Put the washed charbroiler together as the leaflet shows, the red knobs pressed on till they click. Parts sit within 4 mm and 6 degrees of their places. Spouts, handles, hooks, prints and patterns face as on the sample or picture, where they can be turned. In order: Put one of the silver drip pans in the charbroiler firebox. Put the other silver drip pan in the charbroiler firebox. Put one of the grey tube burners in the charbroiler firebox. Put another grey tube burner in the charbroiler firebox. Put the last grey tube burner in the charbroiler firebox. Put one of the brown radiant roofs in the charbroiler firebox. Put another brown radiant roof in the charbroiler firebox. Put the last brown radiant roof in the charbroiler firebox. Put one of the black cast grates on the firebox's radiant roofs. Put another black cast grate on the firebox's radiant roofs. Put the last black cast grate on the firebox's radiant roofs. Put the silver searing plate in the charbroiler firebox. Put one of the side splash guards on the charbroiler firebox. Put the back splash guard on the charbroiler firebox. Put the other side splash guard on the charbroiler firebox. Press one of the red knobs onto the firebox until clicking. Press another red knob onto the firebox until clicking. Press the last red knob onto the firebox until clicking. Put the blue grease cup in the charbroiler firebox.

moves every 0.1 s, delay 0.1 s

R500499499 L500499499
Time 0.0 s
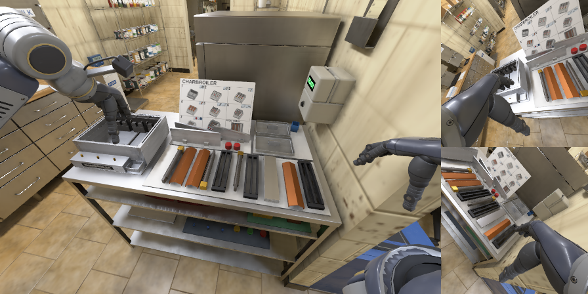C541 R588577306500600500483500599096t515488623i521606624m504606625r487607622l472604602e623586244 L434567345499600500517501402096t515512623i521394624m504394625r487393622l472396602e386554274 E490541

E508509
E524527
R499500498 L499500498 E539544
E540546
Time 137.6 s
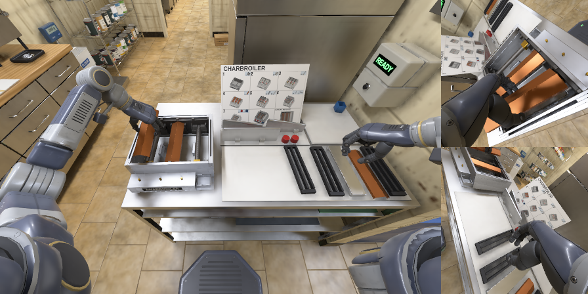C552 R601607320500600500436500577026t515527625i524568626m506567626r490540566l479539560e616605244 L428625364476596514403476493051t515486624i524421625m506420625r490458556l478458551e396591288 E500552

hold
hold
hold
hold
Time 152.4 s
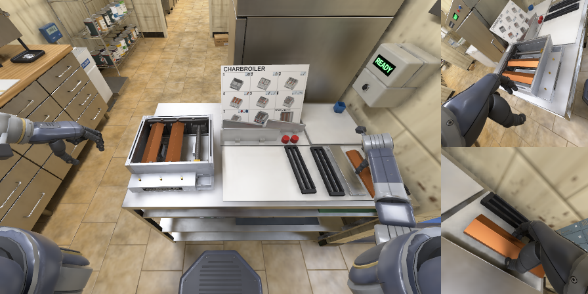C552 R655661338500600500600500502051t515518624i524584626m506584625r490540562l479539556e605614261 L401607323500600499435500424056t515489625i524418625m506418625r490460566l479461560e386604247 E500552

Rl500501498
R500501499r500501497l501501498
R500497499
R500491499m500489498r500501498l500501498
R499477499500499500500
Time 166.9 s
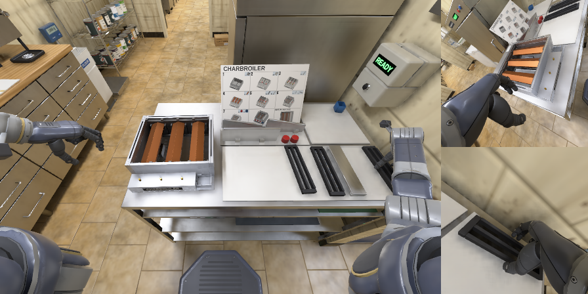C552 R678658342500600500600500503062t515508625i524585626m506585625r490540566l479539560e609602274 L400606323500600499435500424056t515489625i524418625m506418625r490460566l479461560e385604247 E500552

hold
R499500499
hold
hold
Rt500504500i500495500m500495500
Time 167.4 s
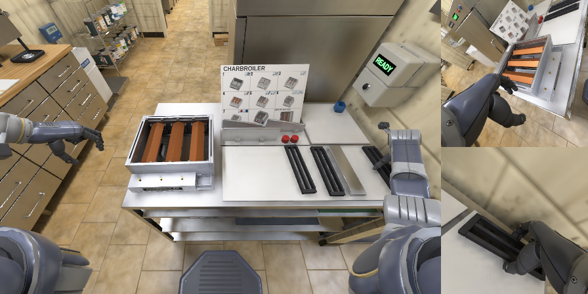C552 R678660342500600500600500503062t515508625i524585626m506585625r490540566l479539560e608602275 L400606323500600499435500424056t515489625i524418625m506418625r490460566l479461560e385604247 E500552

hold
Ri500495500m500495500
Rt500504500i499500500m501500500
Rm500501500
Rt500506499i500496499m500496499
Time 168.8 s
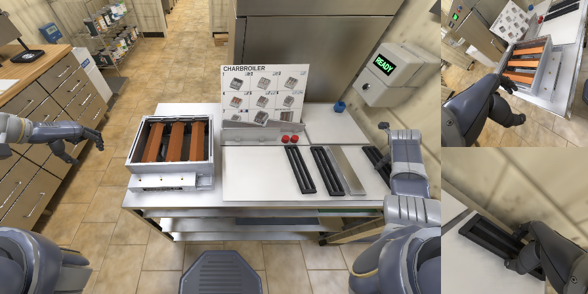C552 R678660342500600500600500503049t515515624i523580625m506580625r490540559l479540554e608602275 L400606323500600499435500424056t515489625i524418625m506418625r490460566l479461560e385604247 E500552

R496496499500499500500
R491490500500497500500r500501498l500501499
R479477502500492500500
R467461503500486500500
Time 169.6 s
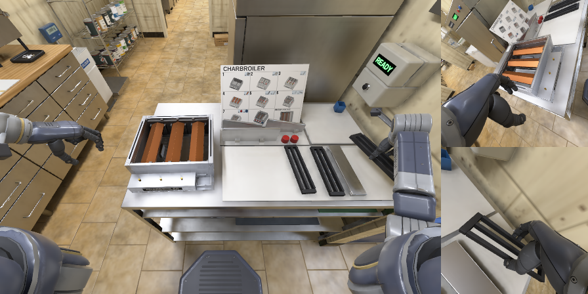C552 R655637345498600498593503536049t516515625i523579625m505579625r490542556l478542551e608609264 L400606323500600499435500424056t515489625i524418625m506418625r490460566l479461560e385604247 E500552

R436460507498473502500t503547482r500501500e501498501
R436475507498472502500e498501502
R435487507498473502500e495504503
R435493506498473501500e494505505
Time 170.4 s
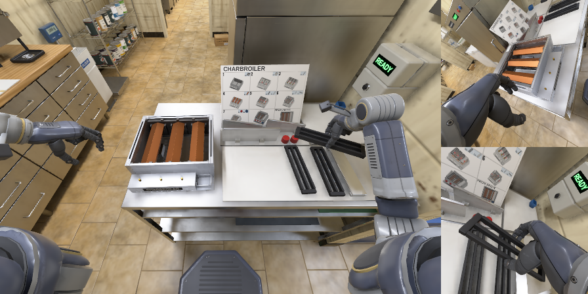C552 R599623351498600491538509592049t515515625i523579625m505579625r490543556l478542551e605612266 L400607323500600499435500424056t515489625i524418625m506418625r490460566l479461560e385604246 E500552

R436497506498474500500e492497520
R436496506498473500500e492494522
R436496506498474500500e490492526
R436497506498474500500e488491528
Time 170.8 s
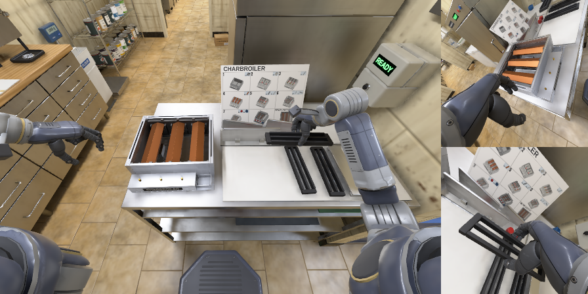C552 R571623354503599487499513599049t515515625i523579625m505579625r490543556l478542551e601611274 L400607323500600499435500424056t515489625i524418625m506418625r490460566l479461560e385604246 E500552

R436497506498474500500e486490529
R437497506498474500500t502547482m500475491e483489530
R437497505499474500500e479487531
R436496505499474500500e475485532
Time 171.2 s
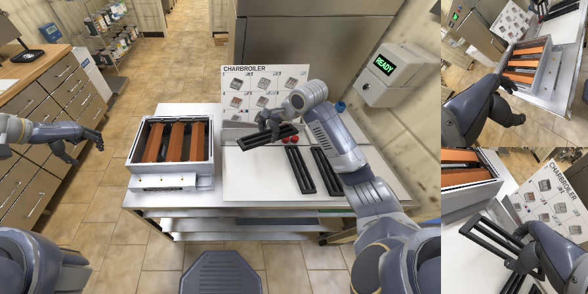C552 R543623357509599486460516590049t514515624i523579625m506579625r490543556l478542551e595606287 L400607322500600499435500424056t515489625i524418625m506418625r490460566l479461560e386604246 E500552

R436496505499474499500e471484532
R437496505499474499500e466483531
R437497505499474499500e462482529
R437497505500474499500t506547483e458480527
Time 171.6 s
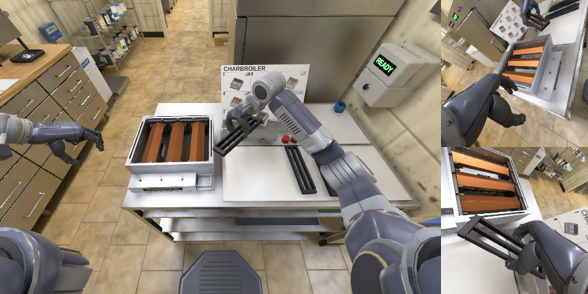C552 R515623359516598489428519567049t512515624i523579625m506580625r490543556l478542551e582600300 L401607322500600499435500424056t515489625i524418625m506418625r490460566l479461560e386604246 E500552

R437496505500474499500e453478524
R437496505500474499500e447475521
R438496504500474499500e442474516
R439496504501474498500e436472509
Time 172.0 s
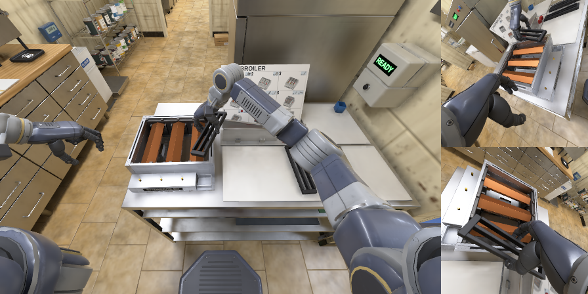C552 R487623362522597495408522533049t513515624i523579625m506580625r490543556l478542551e562590311 L401607322500600499435500424056t515489625i524418625m506418625r490460566l479461560e386604246 E500552

R446498504501477499500e436472502
R455501503501481499500e439472495
R471504501501487500500e454480493
R486505500501493500500e472490492
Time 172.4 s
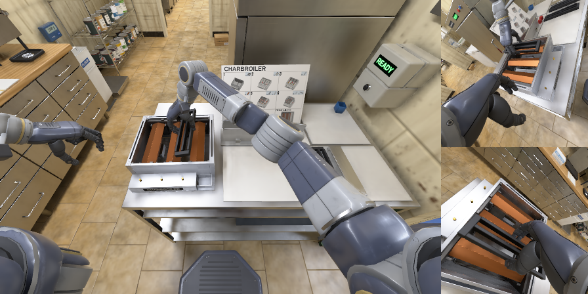C552 R465625364525597503403525502049t513515624i523579625m506580625r490543556l478542551e535579312 L401607322501600499435500424056t515489625i524418625m506418625r490460566l479461560e387604246 E500552

R498504500t507547482m499474491e487495496
Re495496499
R502496499500500501500
hold
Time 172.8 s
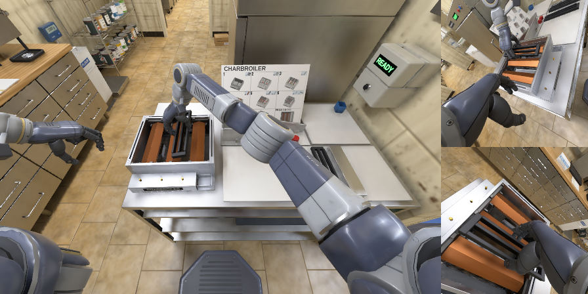C552 R462627365525597504403525498049t515515625i523579625m506579625r490543556l478542551e528576311 L401607322500600499435500424056t515489625i524418625m506418625r490460566l479461560e386604246 E500552

hold
R501496497501500500500
hold
R503497498
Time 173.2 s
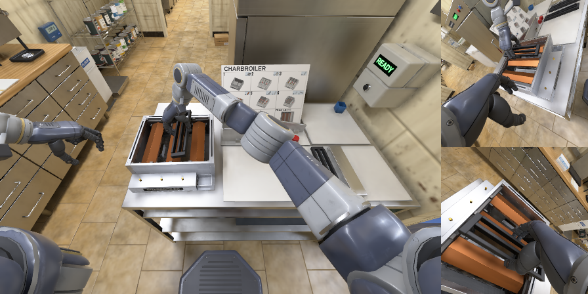C552 R462627365524597505403524498049t515515625i523579625m506579625r490543556l478542551e528576311 L401607322501600499435500424056t515489625i524418625m506418625r490460566l479461560e386604246 E500552

hold
hold
hold
R503495496
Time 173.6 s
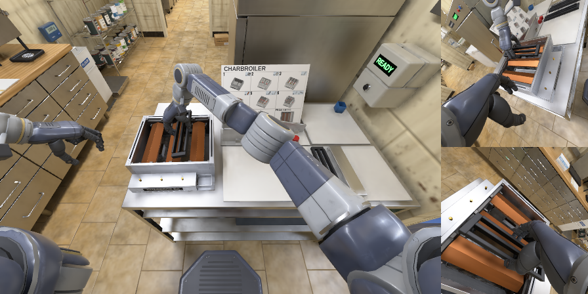C552 R462627365524597505403524498049t515515625i523579625m506579625r490543556l478542551e528577311 L401607322500600499435500424056t515489625i524418625m506418625r490460566l479461560e386604246 E500552

hold
Rt504547482
R501497497
R501497497
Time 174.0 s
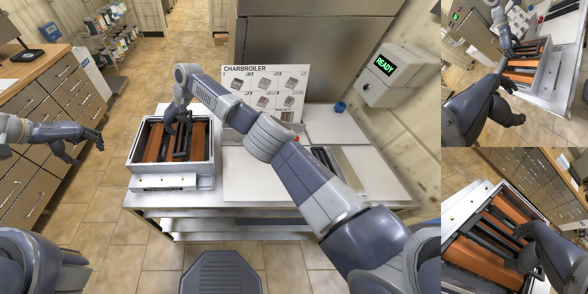C552 R463627365524597505403524498049t515515625i523579625m506579625r490543556l478542551e529577311 L401607322500600499435500424056t515489625i524418625m506418625r490460566l479461560e386604246 E500552

hold
R502496496
R502497495501499500500
R502498495
R502498495502499499500
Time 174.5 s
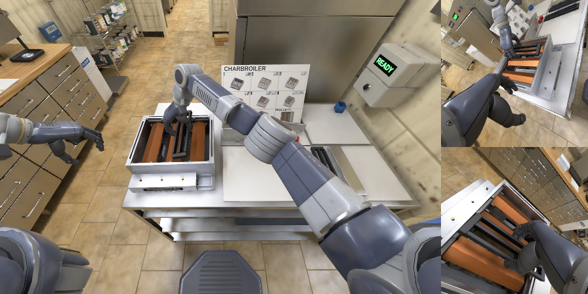C552 R463627364524597505403524497049t515515625i523579625m506579625r490543556l478542551e530578311 L401607322501600499435500424056t515489625i524418625m506418625r490460566l479461560e386604246 E500552

R502499496
R501501497
R501502498
R501501497
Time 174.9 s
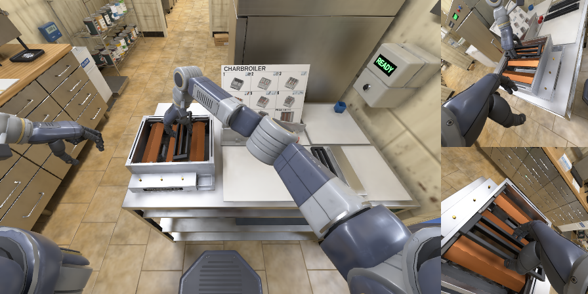C552 R463628364525597507403525497049t515515625i523579625m506579625r490543556l478542551e531579311 L401607322500600499435500424056t515489625i524418625m506418625r490460566l479461560e386604246 E500552

R501499495
R501498492
R501500494498500500500t503547482
R500503498495500500500
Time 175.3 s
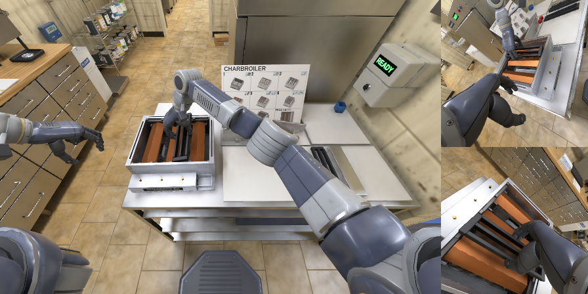C552 R463630362525597507403525497049t515515625i523579625m506579625r490543556l478542551e532581311 L401607322501600499435500424056t515489625i524418625m506418625r490460566l479461560e386604246 E500552

R498502498496500500500
R495499497498500501500
R497498498499500505500
R502499498500500510500
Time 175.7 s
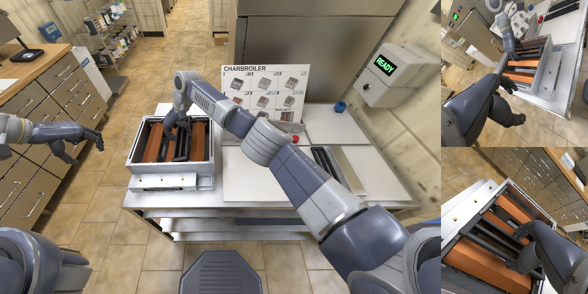C552 R462632362525597502403525496049t514515624i523579625m506579625r490543556l478542551e528579310 L401607322500600499435500424056t515489625i524418625m506418625r490460566l479461560e386604246 E500552

R505500498500500513500
R505500498500500512500
R504500498500499510500
R503499498500499508500
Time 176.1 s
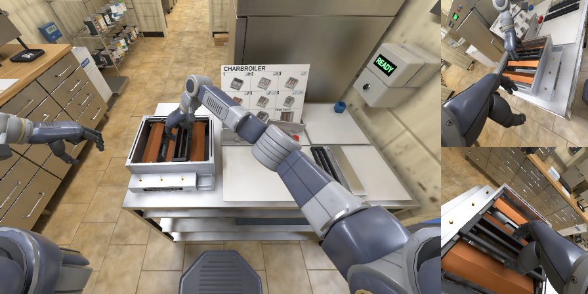C552 R462633362509600501400509496049t514515624i523579625m506579625r490543556l478542551e536587311 L401607322500600499435500424056t515489625i524418625m506418625r490460566l479461560e386604246 E500552

R503499498500500505500
hold
hold
R501496498500500500500
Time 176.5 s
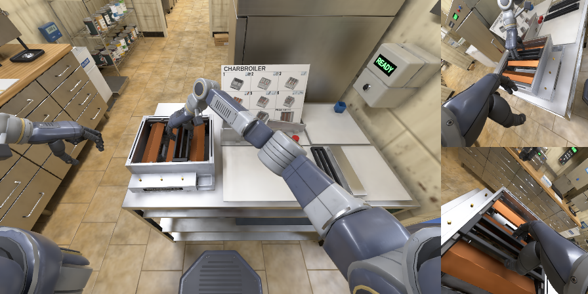C552 R462634363501600502400501496049t514515624i523579625m506579625r490543556l478542551e540591310 L401607322501600499435500424056t515489625i524418625m506418625r490460566l479461560e386604246 E500552

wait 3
R501499498t503537490i499481497m500481494
Rt500513498i500493499m500493498
R502500498t500499500i500501500m500501500
Rt500498500i500502500m500502500
